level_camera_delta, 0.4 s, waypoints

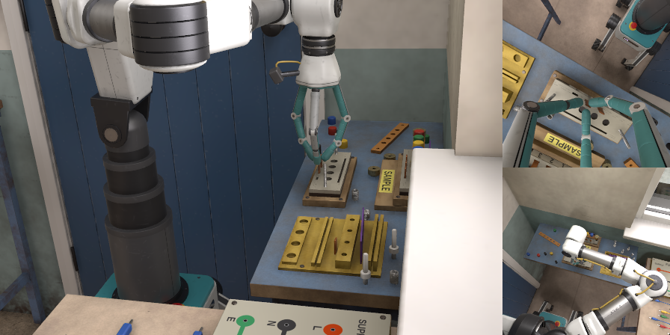R 95 505 1163, -3 100 -1, 25 2 97, 11, tips 0 -13 199, 10 6 199, -10 5 199. Base. Camera 569, -3 41 91, 100 7 0

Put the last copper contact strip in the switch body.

R499462439500500500504t500499500i502501501m498501501 B500500500
